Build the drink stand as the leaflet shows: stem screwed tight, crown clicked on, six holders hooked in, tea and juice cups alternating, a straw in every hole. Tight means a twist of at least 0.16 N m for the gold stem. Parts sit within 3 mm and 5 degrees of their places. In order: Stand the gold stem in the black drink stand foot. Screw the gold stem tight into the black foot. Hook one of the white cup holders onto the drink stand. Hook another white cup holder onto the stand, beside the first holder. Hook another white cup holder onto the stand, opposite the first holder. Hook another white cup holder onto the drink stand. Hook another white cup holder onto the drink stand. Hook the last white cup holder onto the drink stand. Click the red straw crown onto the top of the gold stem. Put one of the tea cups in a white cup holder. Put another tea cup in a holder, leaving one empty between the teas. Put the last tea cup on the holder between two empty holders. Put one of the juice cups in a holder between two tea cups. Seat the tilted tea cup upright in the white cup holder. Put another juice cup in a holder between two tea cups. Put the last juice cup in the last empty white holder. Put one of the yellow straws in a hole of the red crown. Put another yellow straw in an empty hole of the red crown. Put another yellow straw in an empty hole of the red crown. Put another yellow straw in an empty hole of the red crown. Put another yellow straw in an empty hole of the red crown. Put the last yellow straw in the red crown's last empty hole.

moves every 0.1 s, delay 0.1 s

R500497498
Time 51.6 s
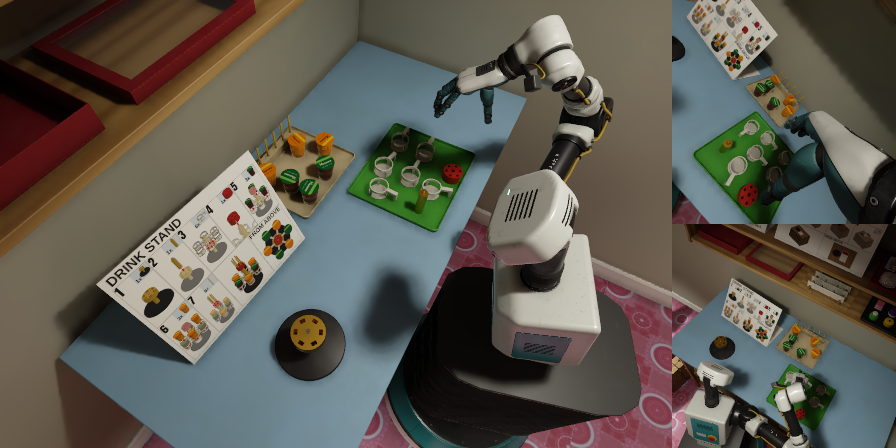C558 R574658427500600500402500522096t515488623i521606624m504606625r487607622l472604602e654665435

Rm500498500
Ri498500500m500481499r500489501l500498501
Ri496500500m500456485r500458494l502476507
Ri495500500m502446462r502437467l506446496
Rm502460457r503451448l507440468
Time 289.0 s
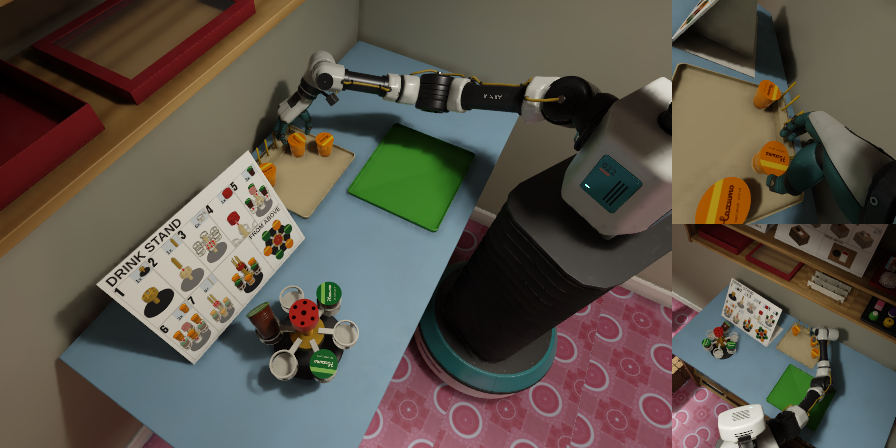C558 R468715467500600500411500455061t515509624i523585625m506586625r490540566l478539559e567673464

R502510499t500504500i500495500m500495500
R502504500t500504500i500495500m500495500
R502500500t500504500i500495500m500495500
Rt500504500i500495500m500495500
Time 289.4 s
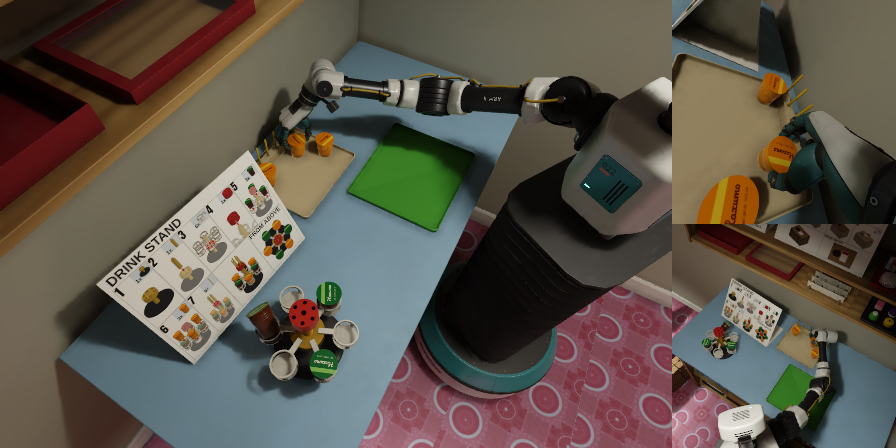C558 R468720467500600500411500455050t515513624i523579625m506579625r490540566l478539559e567675463

Rt500499500i501500500m500495500
Rt500502500i500499500m500499500
Rt501509499i500496499m500498499r500500499l501500499
Rt501515498i499493499m500496499r500500497l501500497
Rt501516498m500495499
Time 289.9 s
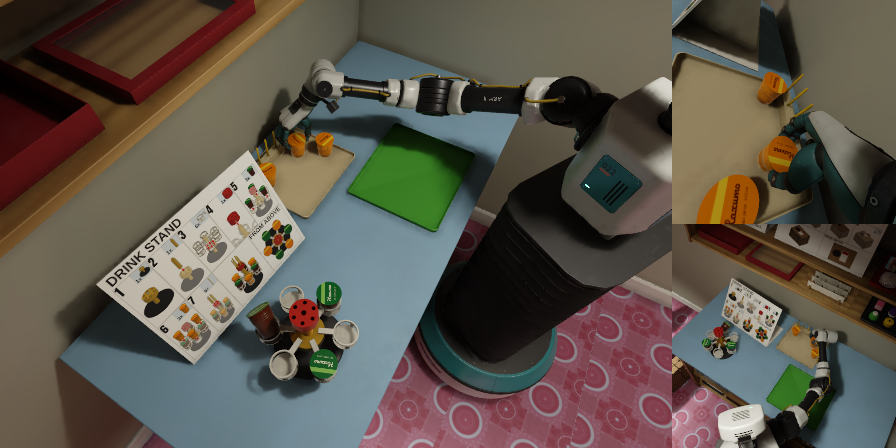C558 R468721467500600500411500455046t515515624i524576625m506576625r490540565l479539559e567675463

Ri499492499m500493498r500500497l501500497
R502492499r500500497
R502481499l500500498
R503468496t501515498m500493499r500500497l500500498
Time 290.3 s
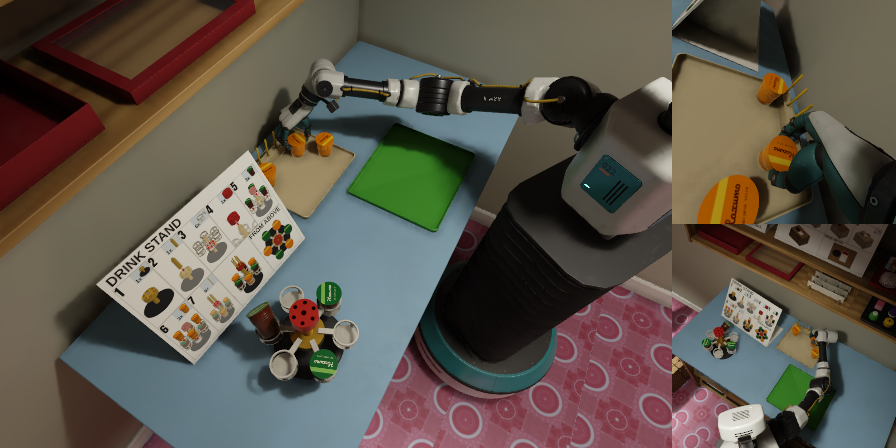C558 R468720467500600500411500455045t515516624i524576625m506576625r490540561l479539555e567674463

R504458492
R506457481r500501497l500501498
R507460467
R509467455
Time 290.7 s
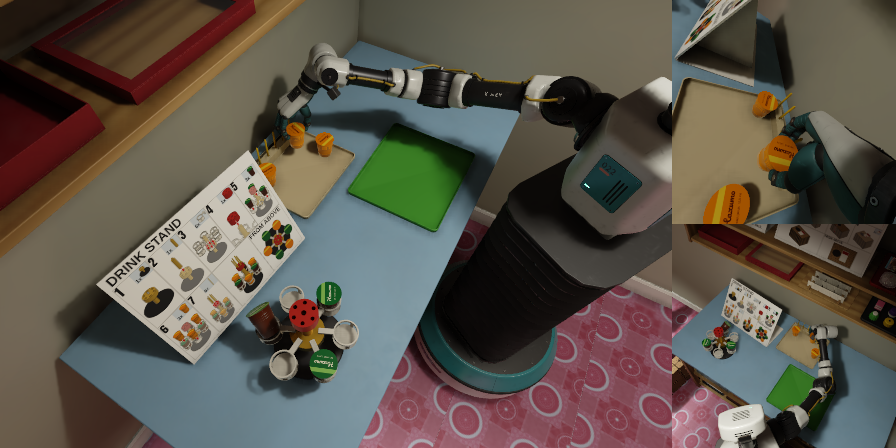C558 R469705462500600500411500455045t515516624i524576625m506576625r490540558l479540553e568671467

R509471451r500501499l500501499
R509474449
R509474448
R509474448r499501499l500501499
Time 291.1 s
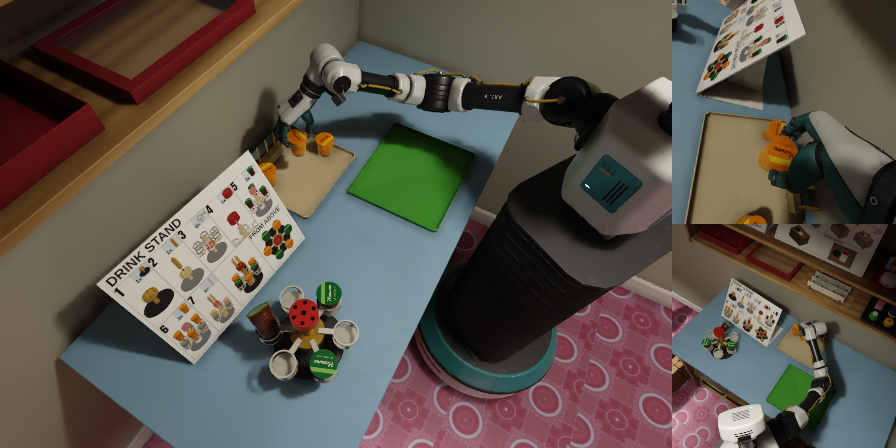C558 R472694442500600500411500455045t515516624i524576625m506576625r490541557l478541552e568673465

R509474449
R509475449
R509476449
R508478447
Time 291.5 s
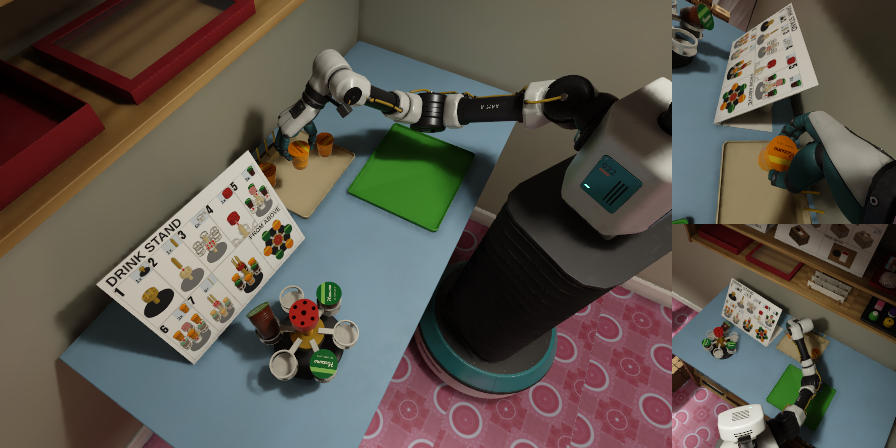C558 R475685422500600500411500455045t515516624i524576625m506576625r490542556l478542551e562679452

R507481446
R505486444
R504491444
R503495444
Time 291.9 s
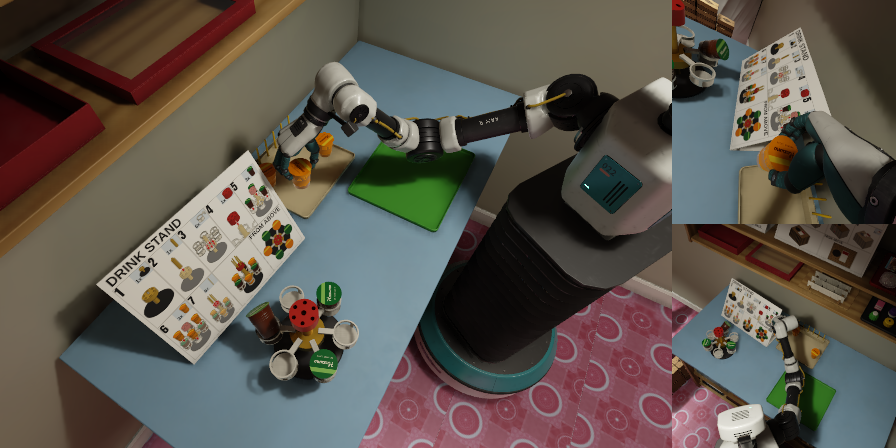C558 R477679401500600500411500455045t515516624i524576625m506576625r490542556l478542551e556682430

R502499444
R500504444
R498508444500500501500
R497510445
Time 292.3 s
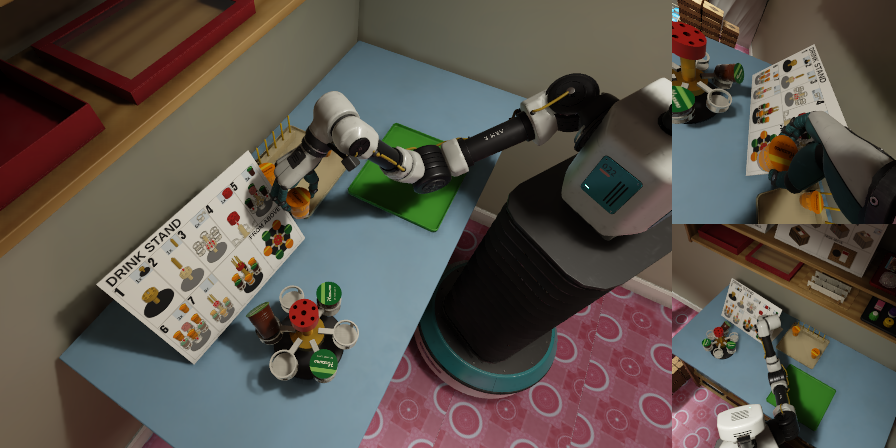C558 R476680378500600500411500454044t515516624i524576625m506575625r490542556l478542551e556683406

R497511446
R498511446
R498511445
R498511446
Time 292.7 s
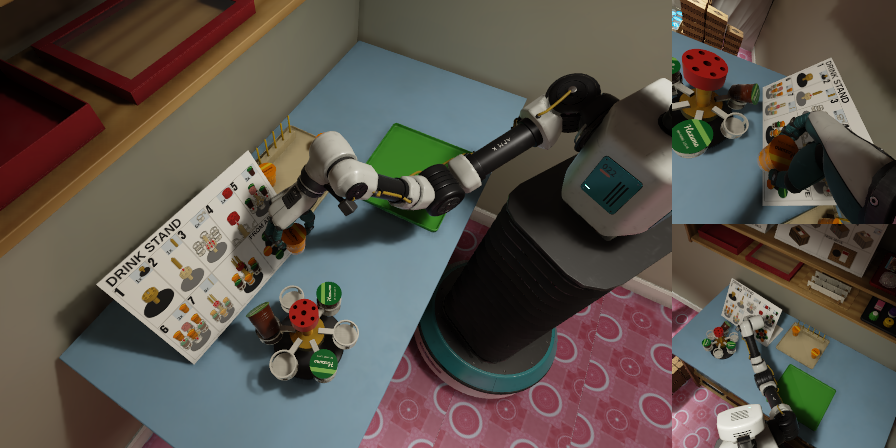C558 R475685357500600500411500454044t515516624i524576625m506575625r490542556l478542551e559680389

R498510449
R498510457
R499510466
R500509478
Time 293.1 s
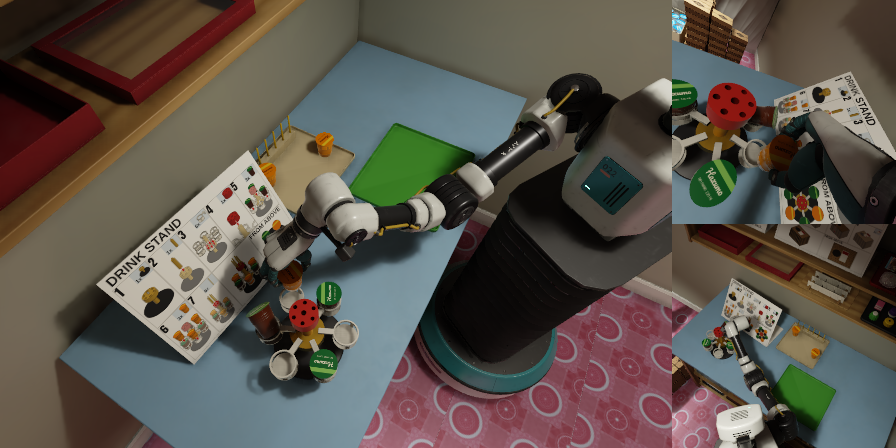C558 R473690337500600500411500454044t515516624i524576625m506575625r490542556l478542551e562674376

R500508489
R501505496
R501502499
hold
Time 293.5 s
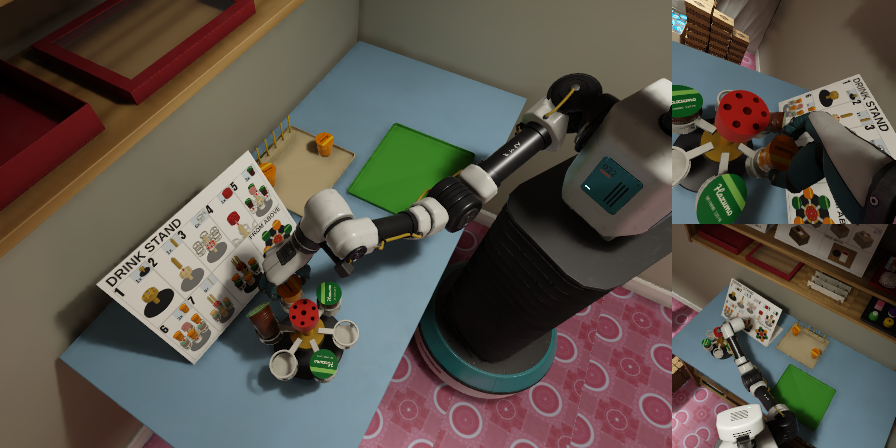C558 R473694333500600500411500454044t515516624i524576625m506575625r490542556l478542551e563673373

hold
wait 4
R501498501t500514498m500493498r500501500
hold
hold
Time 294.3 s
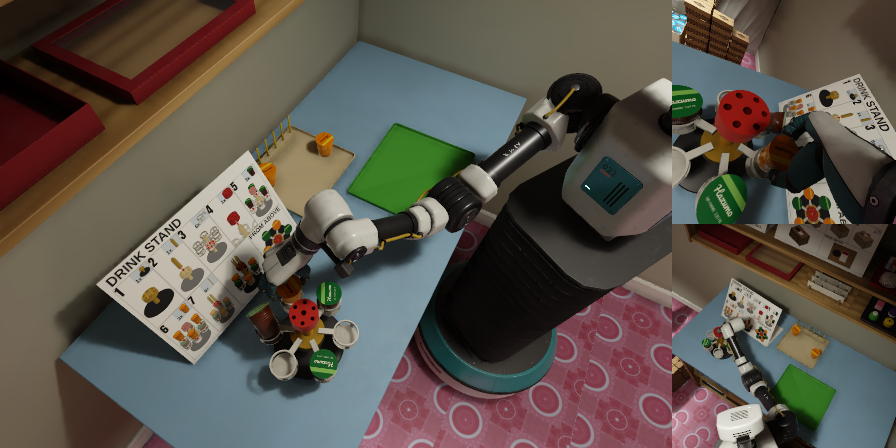C558 R473694333500600500411500455044t515516624i524576625m506575625r490542556l478542551e563673373

hold
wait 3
R503501501499500499500
R503504501497500497500
R503509502496500497500
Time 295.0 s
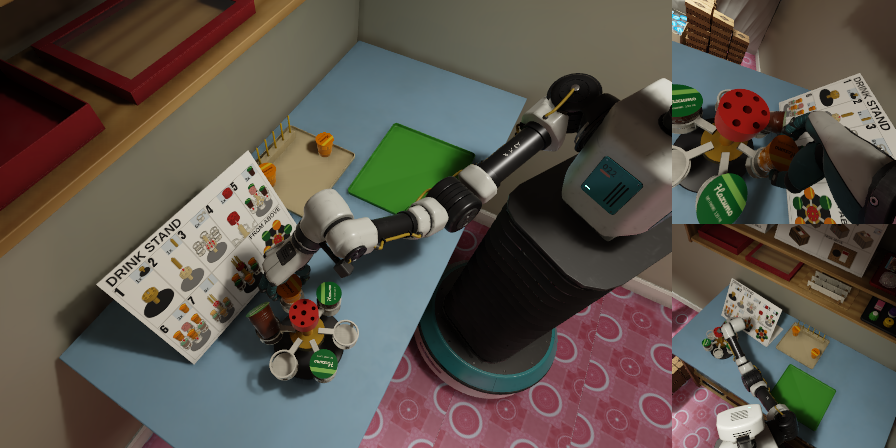C558 R473695333501600499411500455044t514516624i524576625m506575625r490543556l478542551e563673374

R501512502496500498500
R502514501
R501512500
R502510500
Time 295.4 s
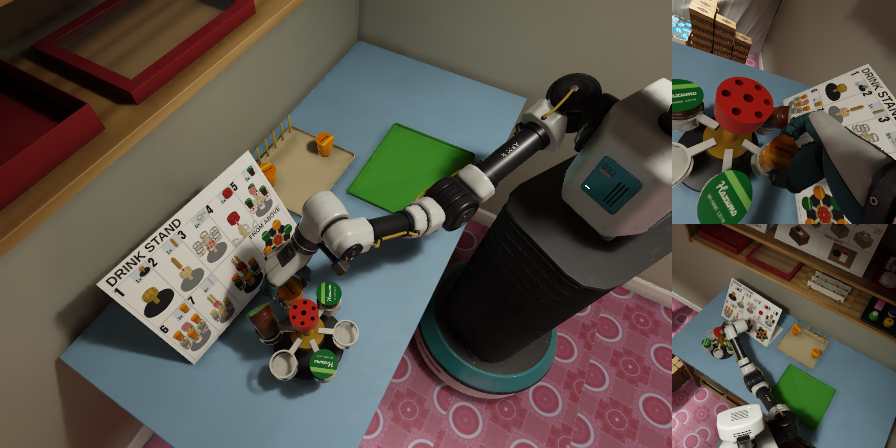C558 R473700334503600495411501455044t514516624i524576625m506575625r490543556l478542551e563676376

R502509500
R502506500
R501503500
R501500500
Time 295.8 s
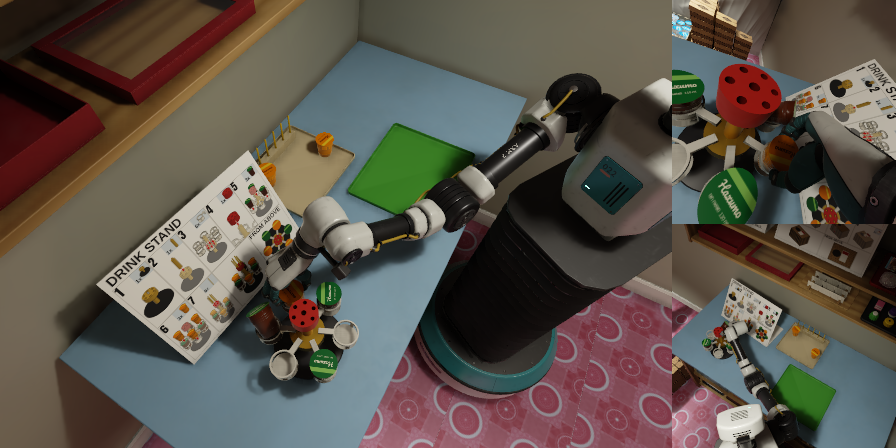C558 R473704334503600495411501454044t514516624i524576625m506575625r490543556l478542551e564678376

hold
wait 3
R502498499500506500500
R502498499500512499500
R502498499500516499500
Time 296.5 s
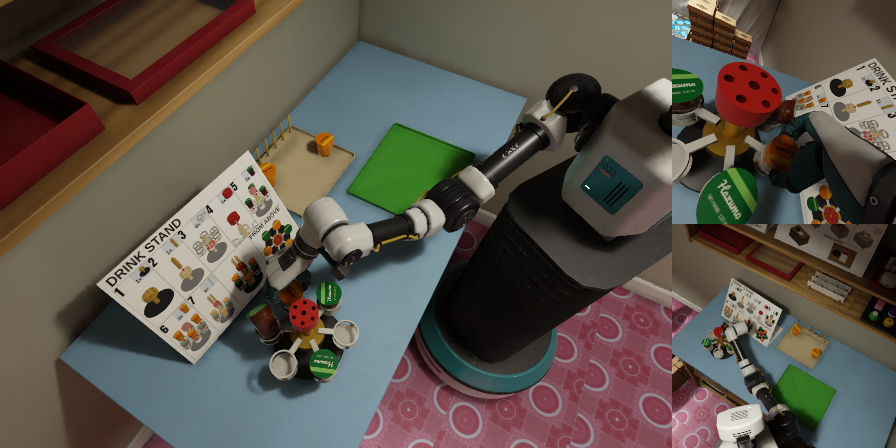C558 R473704334503600495410501457044t514516624i524576625m506575625r490543556l478542551e564678376

R502498499501516499500
R502498499501516500500
R502498499501515500500
R501498500500514500500
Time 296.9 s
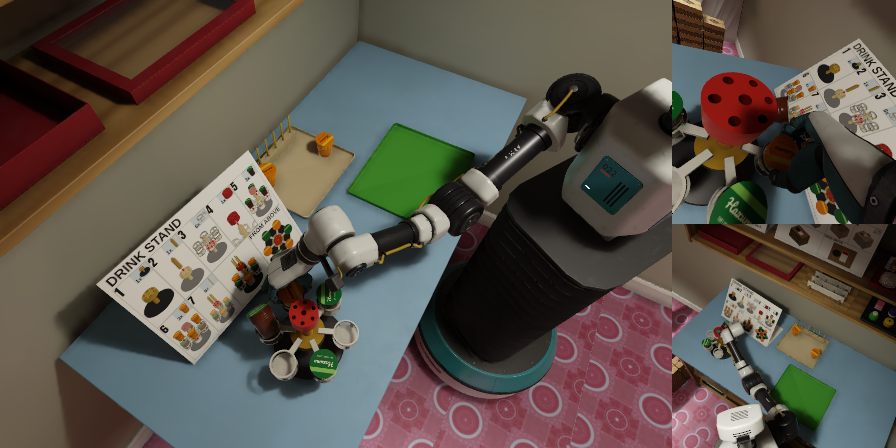C558 R473704334503600494403502477044t514516624i524576625m506575625r490543556l478542551e566678373

R501498499500511499500
hold
R502498499501502500500t503514498
R502498500
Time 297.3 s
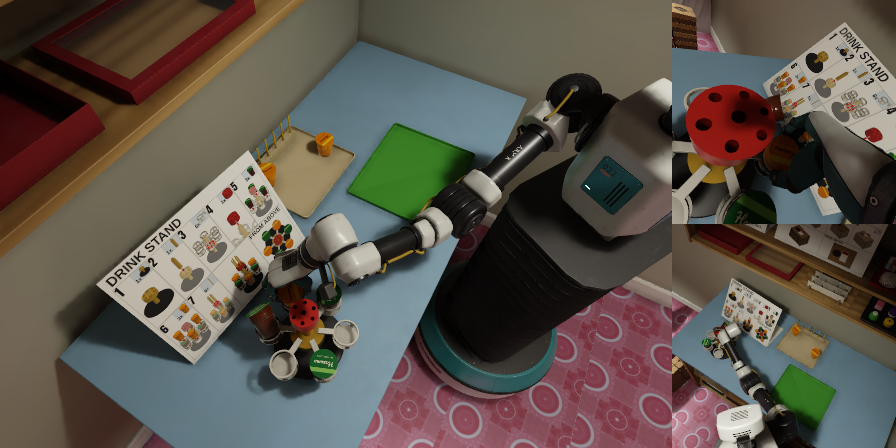C558 R473704334503600494400503492044t513516624i524576625m506575625r490543556l478542551e566676371

hold
hold
R502499500t501511499i499494500m500494499
Rt500504500i500498500m500498500
Rt500499500i500501500m500501500
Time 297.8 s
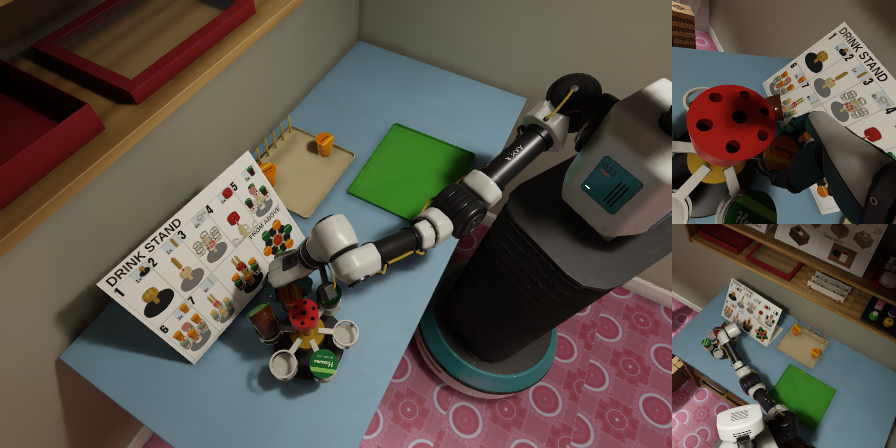C558 R473705334503600495400503492044t515516624i524576626m506575625r490543556l478542551e567676371

Rt500497500i500503500m500503500
R502498499t500495500i500505500m500505500
R502497499t501490500i500511500m500512500r500499502l501498502
R501495500t501493500i500508500m501509500r500498506l500499503
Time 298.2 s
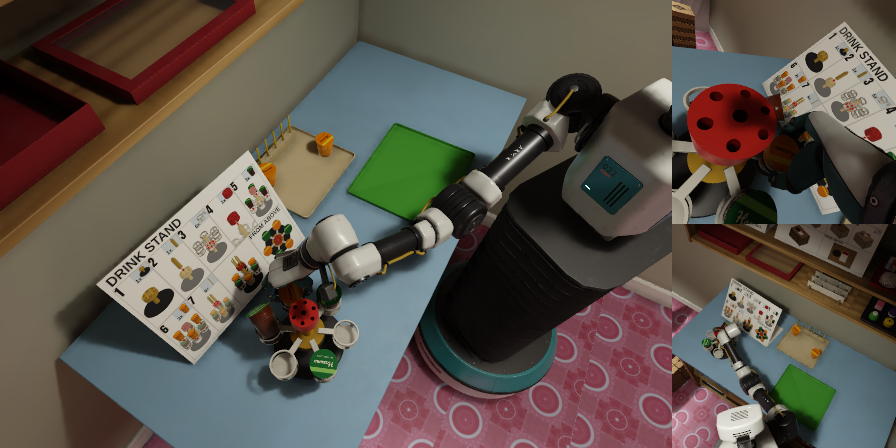C558 R473705334503600495400503492051t514513624i524579626m505579625r490543556l478542551e567676371

R501494500r500499504l500499504
R501492500l500499503
R502490500r500500502l501497504
R502484500l501498503
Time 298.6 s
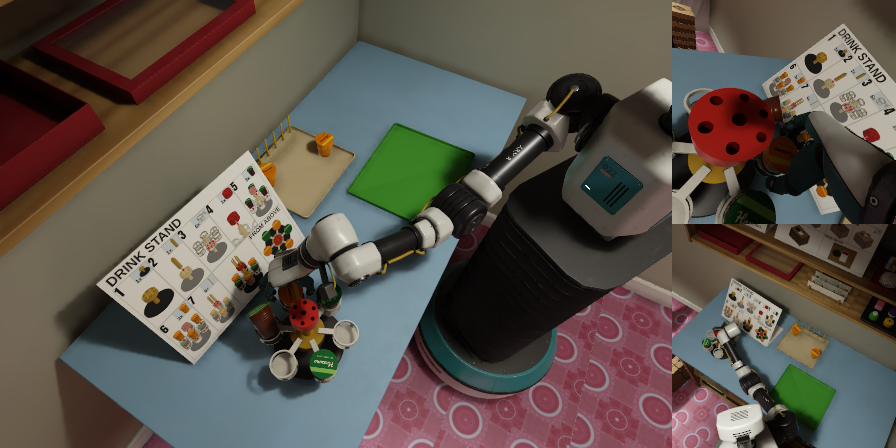C558 R473703334503600495400503492066t515506624i524587626m506588625r490541561l478540555e566675371

R502479500r500500502l501500503
R501474503r500500502l500500502
R502474508499500499500r500500502l500500501
R501475517495499495500r500500502l500500501
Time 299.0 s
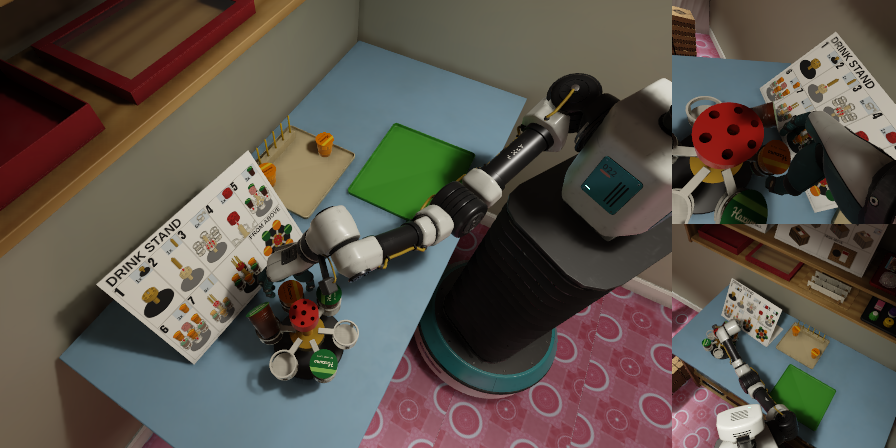C558 R473697334503600495400503492066t515506624i524587626m506588625r490541564l479539559e565673370

R501478524490498490500
R501481531488498488500r500499501
R502484534488498488500
R502487537488498487500
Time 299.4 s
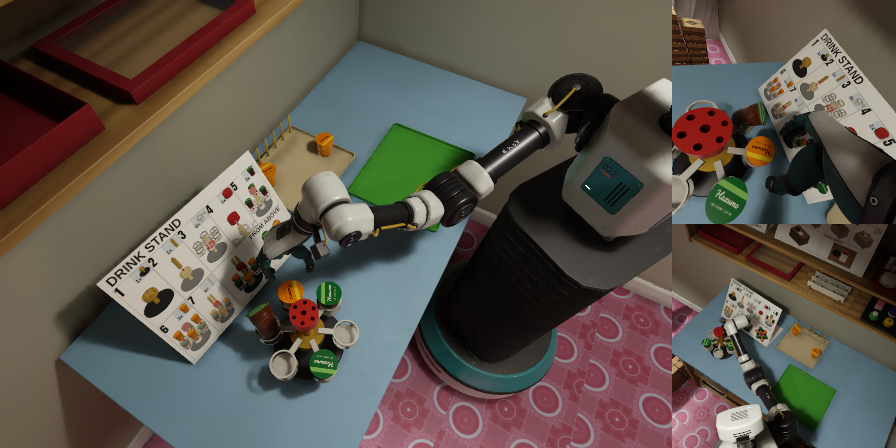C558 R474688342514598484401512490066t515506624i524587626m506588625r490541566l478539560e560671377

R503490539488497487500
R503493540487497487500
R503496539487497488500
R503498536488498487500
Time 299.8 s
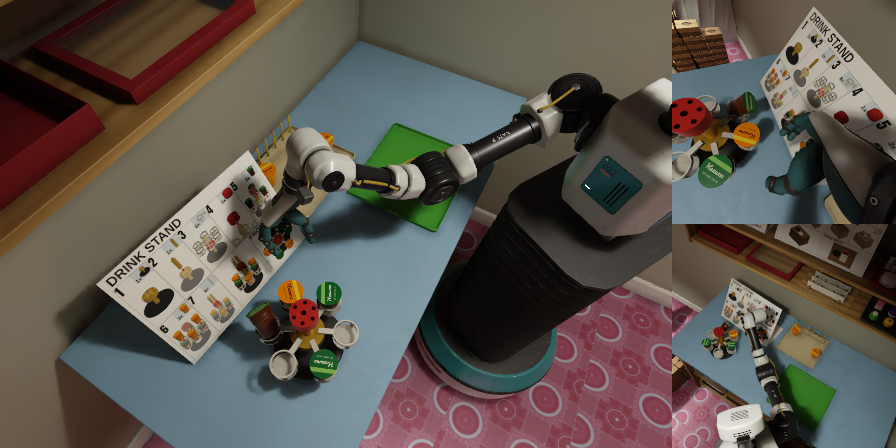C558 R475685357531590469405527483066t515506624i524587626m506588625r490540566l478539560e553671392

R503500531488498488500
R503501522490498490500
R503501514493499493500
R503500506496499496500
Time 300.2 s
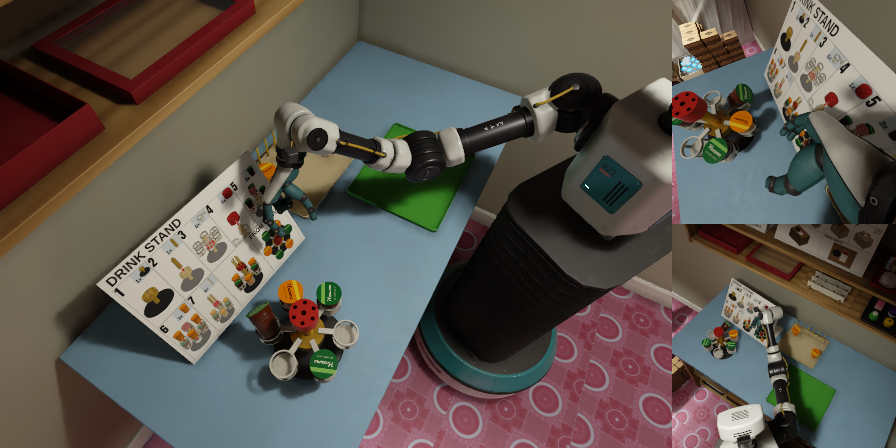C558 R476684369545578457411538475066t515506624i524587626m506588625r490540566l478539560e549670406

hold
hold
hold
B502501500
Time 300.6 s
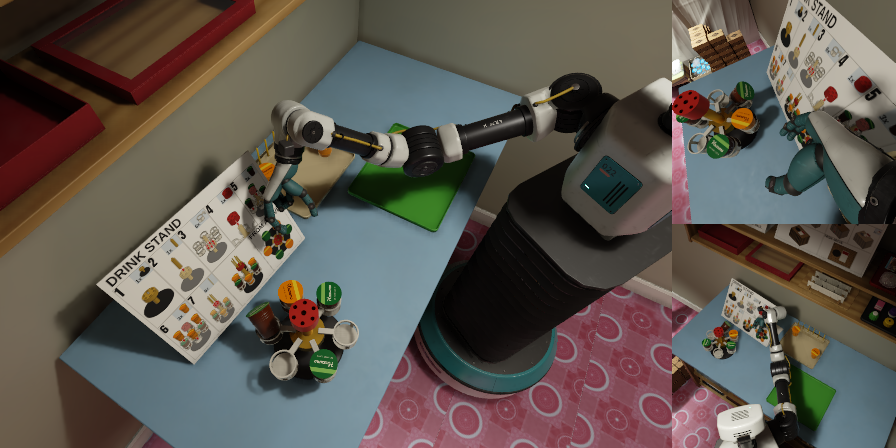C558 R476685370549575455413540473066t515506624i524587626m506588625r490540566l478539560e549669408

B508504500
B516509500
B525515500
B533519500
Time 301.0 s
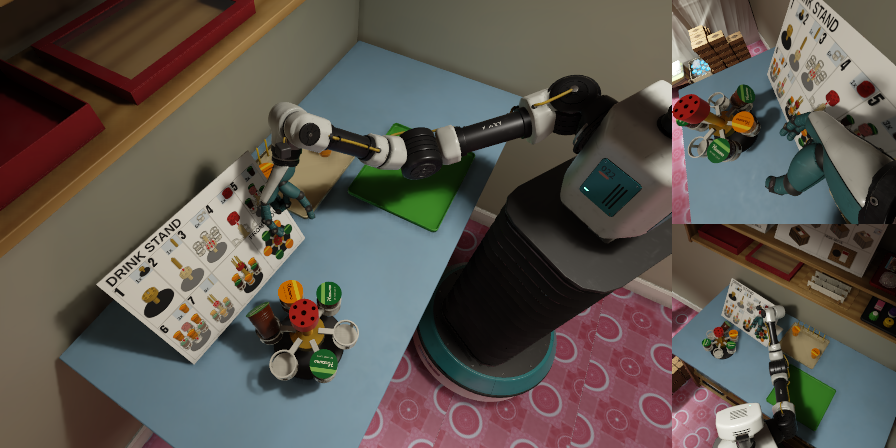C558 R474685367548575454413540473066t515506624i524587626m506588625r490540566l478539560e547669405

B539523500
B542525501
B545526501
B545526500
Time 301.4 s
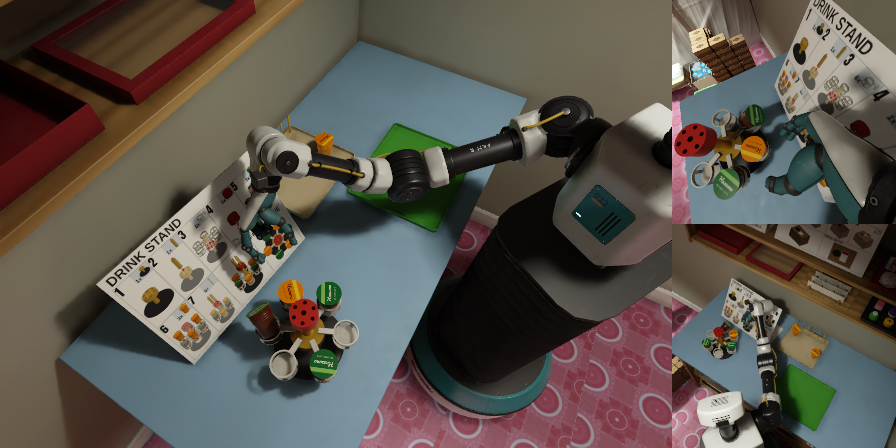C558 R464685349549575455413541473066t515506624i524587626m506588625r490540566l478539560e538669390

B543525500
B540523500
B535520501
B528516500
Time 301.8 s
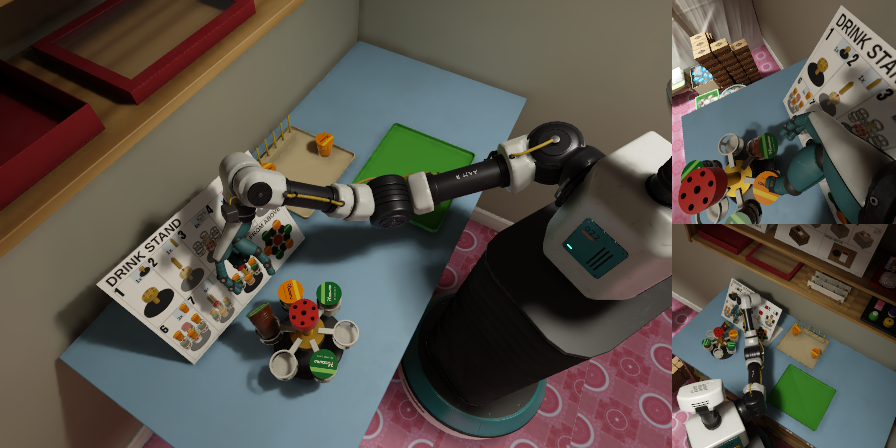C558 R454685332549575455413540473066t515506624i524587626m506588625r490540566l478539560e528669372

B520511500
B511506500
hold
hold
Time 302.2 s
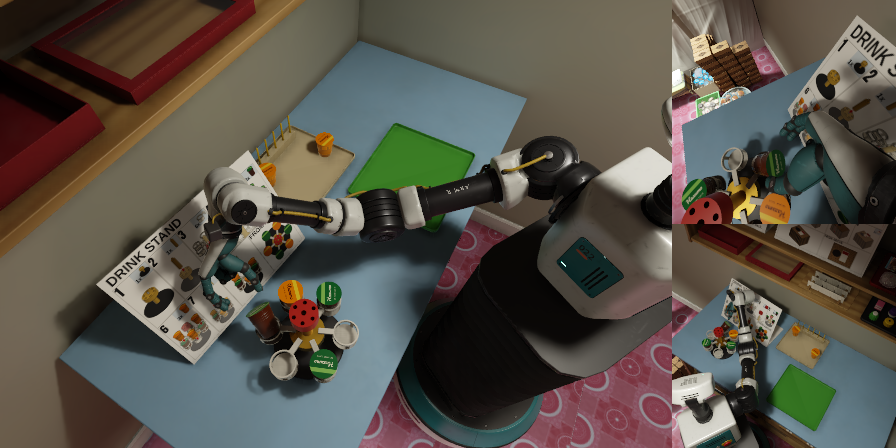C558 R450685325549575455413541473066t515506624i524587626m506588625r490540566l478539560e522669364

hold
hold
hold
hold
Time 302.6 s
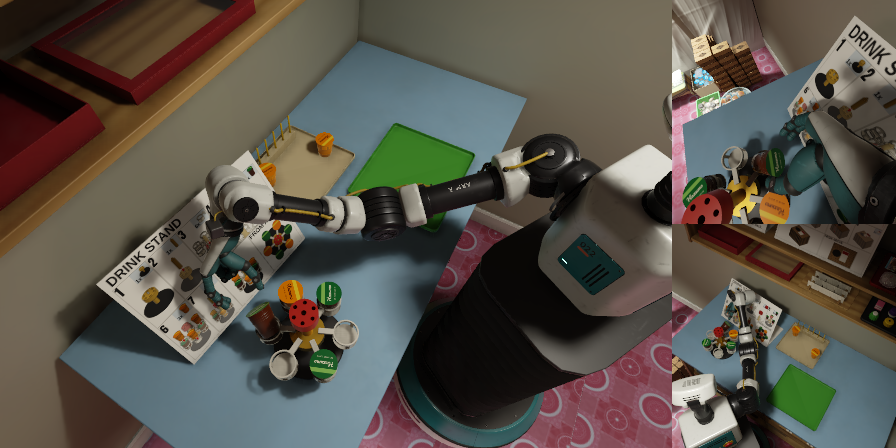C558 R450685326549575455413540473066t515506624i524587626m506588625r490540566l478539560e522669363

hold
hold
hold
hold
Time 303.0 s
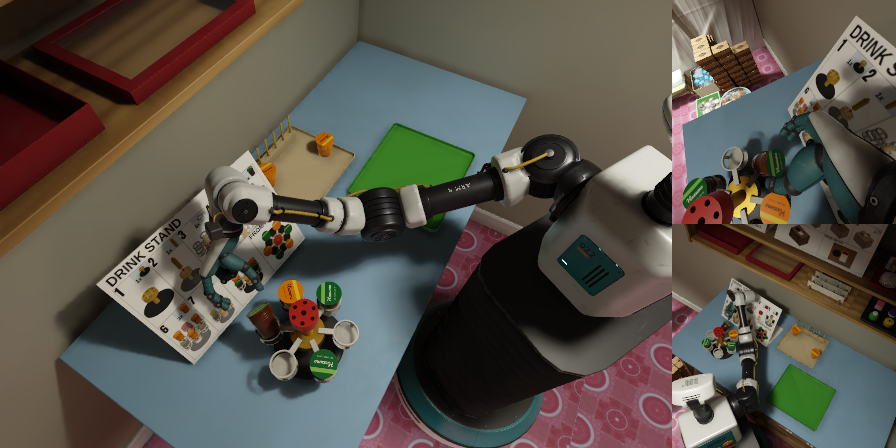C558 R450685325549575455413540473066t515506624i524587626m506588625r490540566l478539560e522669363

hold
R502502500t500498500i500503500m500503500
R503507500
R504514501t500498500m500502500
R504517502
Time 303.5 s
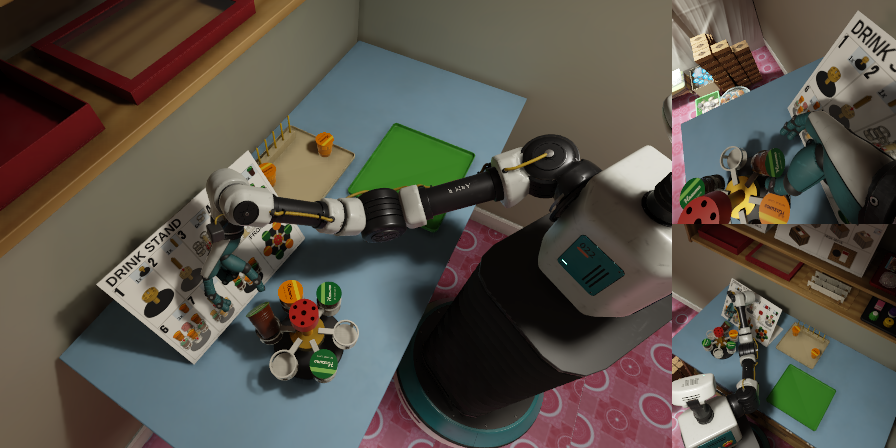C558 R450687326549575455413540473070t515504624i524590626m506590625r490540566l478539560e523670364

R503516502
R503510501
R502504500
hold
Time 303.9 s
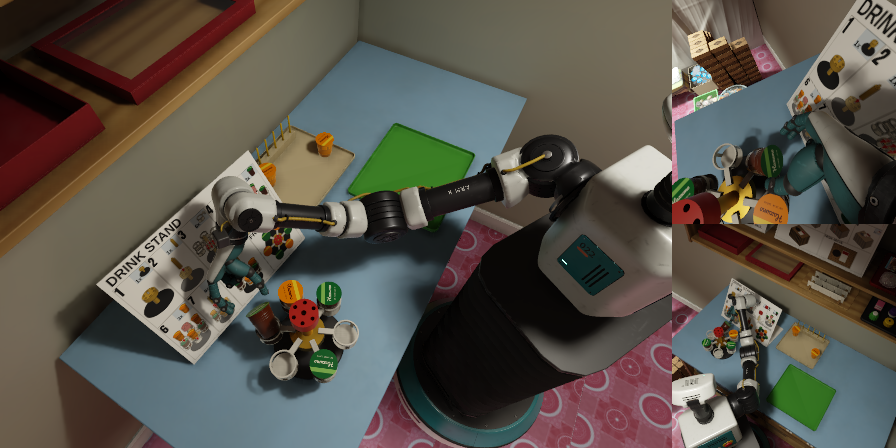C558 R451693326549575455413540473071t515504624i524590626m506590625r490540566l478539560e524674365

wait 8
R502498499
hold
hold
R507506496t500503500m500499500
R511513493t500508500i499498500m500496500r500500499l501501499
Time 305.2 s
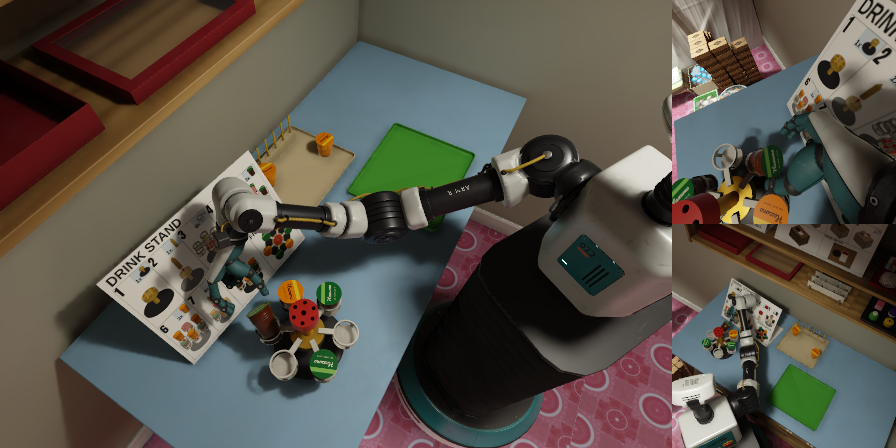C558 R451693326549575455413540473071t515504624i524590626m506590625r490540566l478539560e525674365

R514518490t500503500i499500500m500499500r500501500l501500500
R512514491t500498500i500499500m500499500r500500501
R511512492r500500501
R508508494
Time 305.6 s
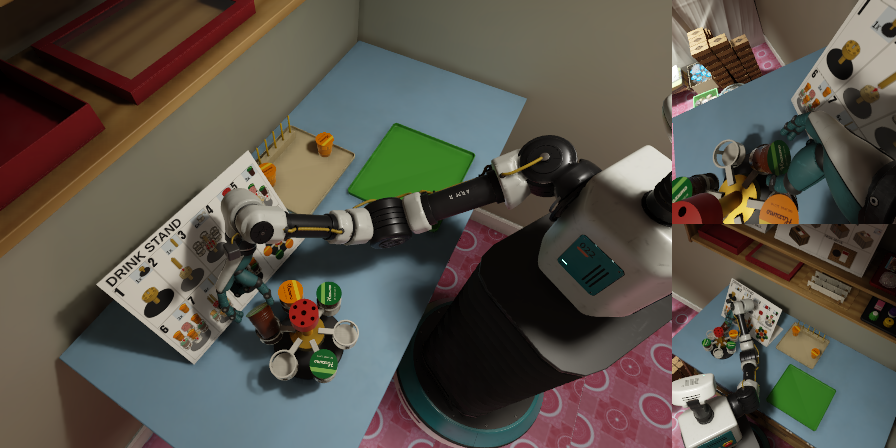C558 R455700323549575455413540473066t515508624i523589626m506588625r490540566l479539560e528681365

R505503496
hold
hold
hold
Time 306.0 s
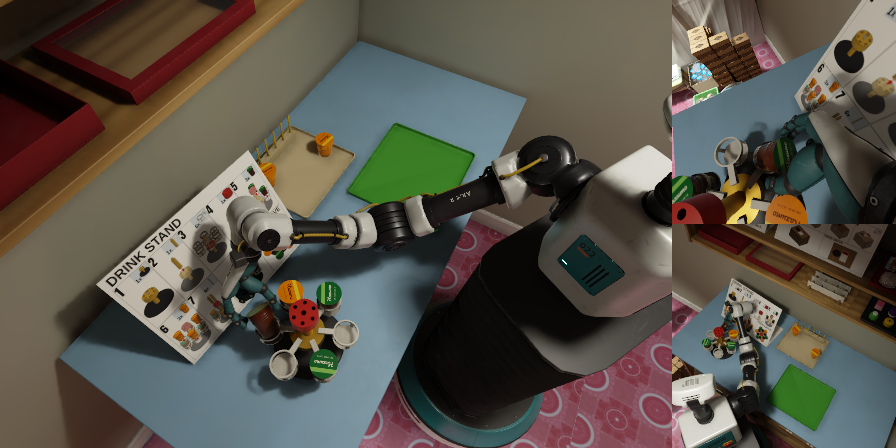C558 R457702321549575455413540473068t515505624i524589626m506588625r490540566l479539560e529684365

hold
Rt500505500i500497500m500495500
hold
Rt500505500i500496500m500495500
Rt500504500i500496500m500495500
Rt500504500i500496500m500495500
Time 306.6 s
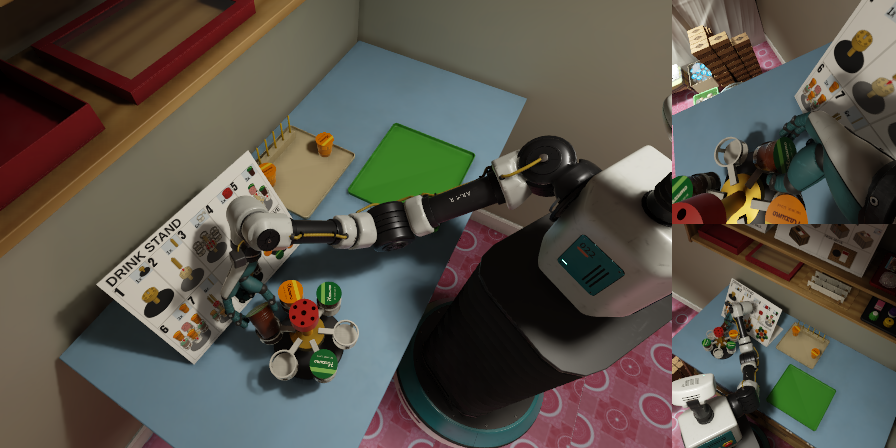C558 R457702321549575455413540473058t515510624i524585626m506583626r490540566l479539560e529684365

Rt500504500i500496500m500495500
Rt500504500i500496500m500495500
Rt500499500i500495500m500495500
Ri500495500m500498500
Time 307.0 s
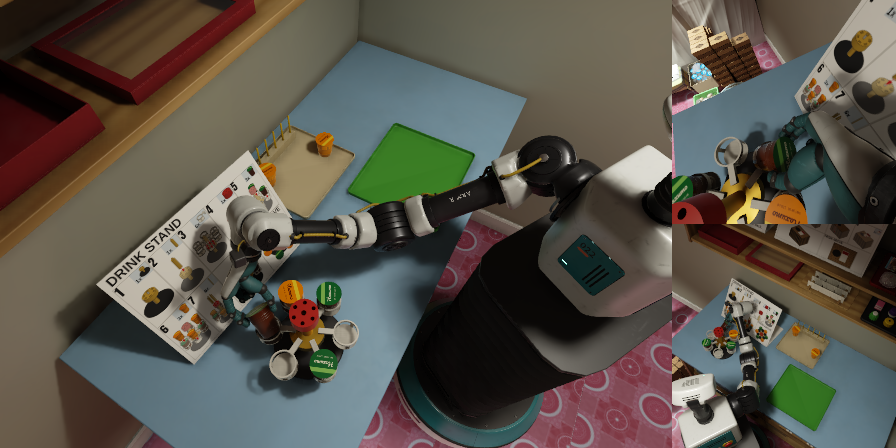C558 R457702321549575455413540473050t515513624i524580626m506577626r490540566l479539560e529684365

Ri500494500m500500499
Ri500494500
Ri500494500
Rt500506500i500497499m500497500r500500499
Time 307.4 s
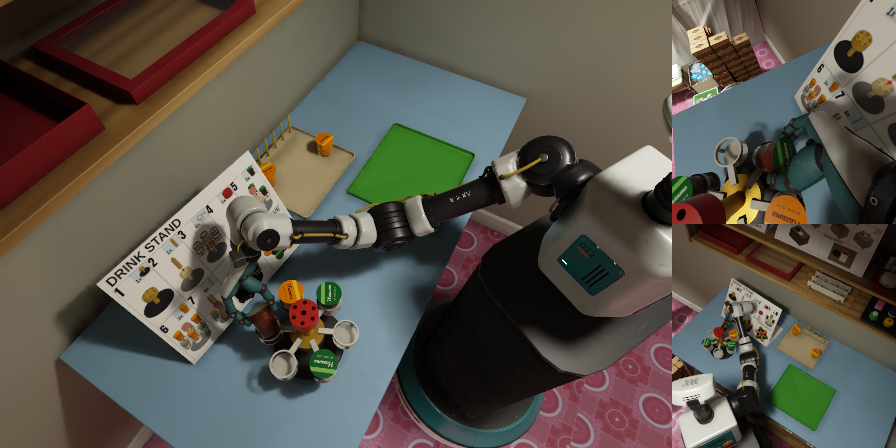C558 R456702321549575455413540473049t515511624i524574626m506576625r490540566l479539560e529684365

Rt500512499i499496499m500494499r500500497l500500498
Rt501517498i499493498m500493499l500500497
Rr500500497l501500497
Rt501516498i499491498m500492498r500500497l501501497
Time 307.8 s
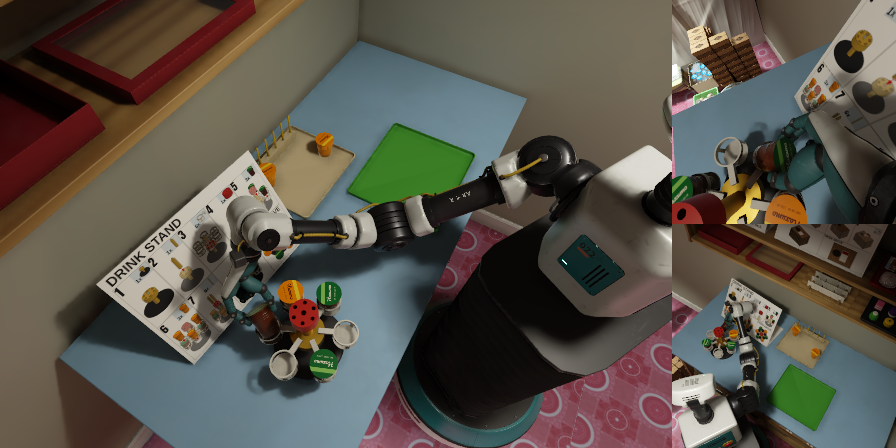C558 R457702321549575455413540473046t515513624i524574625m506575625r490540563l479539557e529684365

Rr500500497
Rr500500497l500500498
Rr500500497l500500498
hold
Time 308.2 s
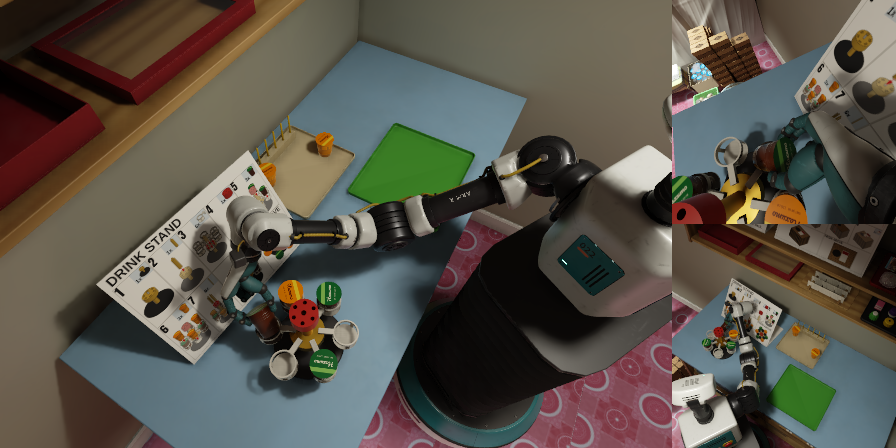C558 R457702321549575455413540473045t515513624i524573625m507574625r490540560l479539554e529684365

Rr500501498l500501498
R502497500
R502495500501501500500
R503491499506504501500r499501499l500501499
R504487497511507503500
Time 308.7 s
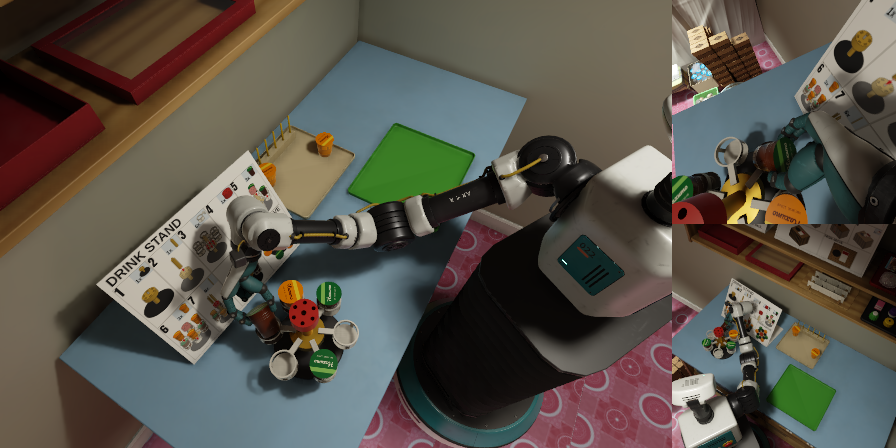C558 R457702322549575455413541473045t515513624i524573625m507574625r490541558l479540552e529684365

R506485496514508504500
R506485496514509504500t502516498r500501499l500501499
R506487497515510504500
R505489497515510504500
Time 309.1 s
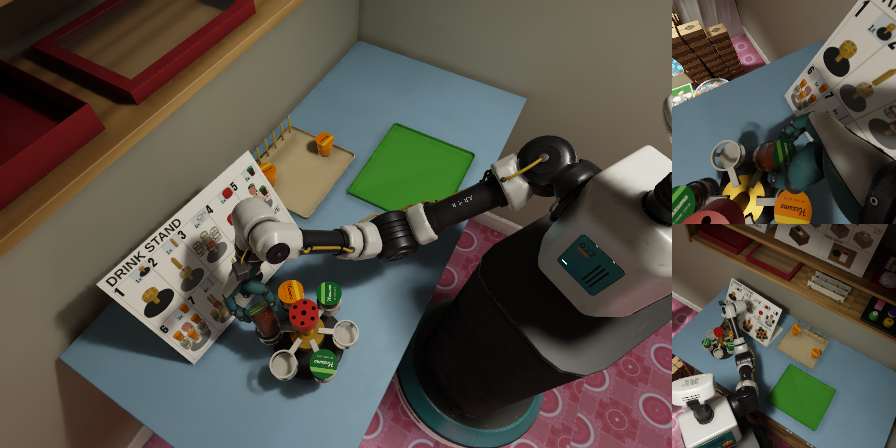C558 R458698321541584463409540490045t515513624i524573625m507574625r490542557l478542551e531684358

R505490496515509504500
R505490496515509504500
R505491496515509504500
R504493495515510504500
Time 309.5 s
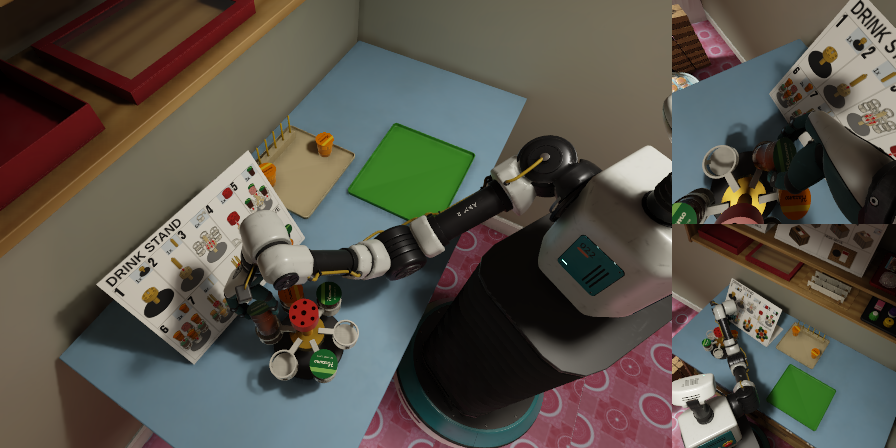C558 R459695320531592476407535510045t516513624i524573625m507574625r490542556l478542551e533683347

R504494495515510504500
R504495494515510504500
R504496494515509504500
R504497494515509504500
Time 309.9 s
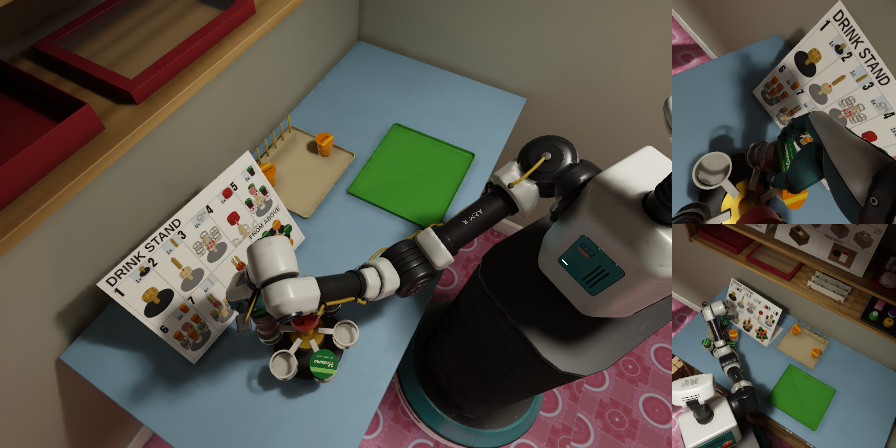C558 R459693319524597491408526529045t516513624i524573625m507574625r490542556l478542551e536681337

R504498494514509504500
R504499493514510504500
R504500493515510504500
R503500492515509504500
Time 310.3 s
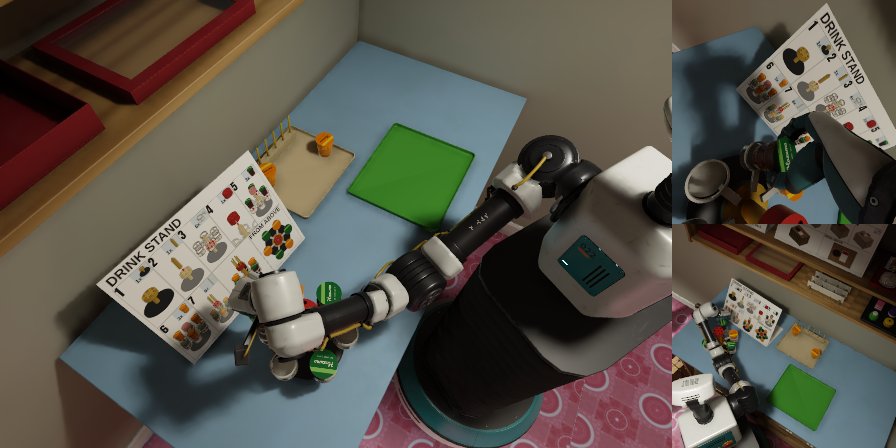C558 R460693317519598508412514545045t516513624i524573625m507574625r490542556l478542551e539678329

R503500493511507504500
R503500496507505503500
R502499498504503501500
hold
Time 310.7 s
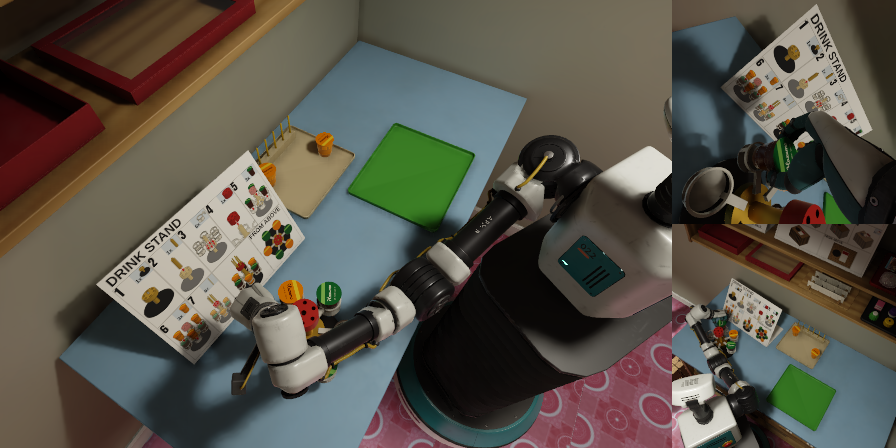C558 R461694315516596522416501555045t516513624i524573625m507574625r490542556l478542551e541675325

hold
hold
Rt500516498r500501500
hold
R502498500
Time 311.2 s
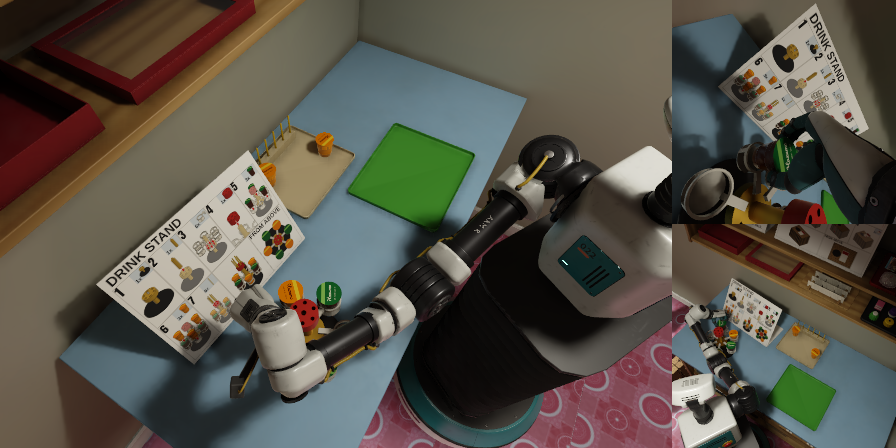C558 R461694315516596523417501556045t516513624i524573625m507574625r490543556l478542551e541674324

hold
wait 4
R501502501500500498500
R500506502500500496500
R499510502500500496500
